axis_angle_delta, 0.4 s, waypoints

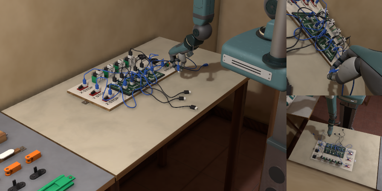R 509 0 81, 6 -18 -98, 97 23 2, 1, tips 13 36 124, 16 58 126, 7 45 63. Base. Camera -654 1175 867, 67 -56 -49, -65 -76 -1

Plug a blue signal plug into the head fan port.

position: -0.8 -1.3 -4.8; rotation: -0.85 0.31 -0.43 1.2; gripper: 0.0; thumb: 0.3 1.2 -0.4; index: 0.2 -1.3 -0.4
base: 0.0 0.0 0.0
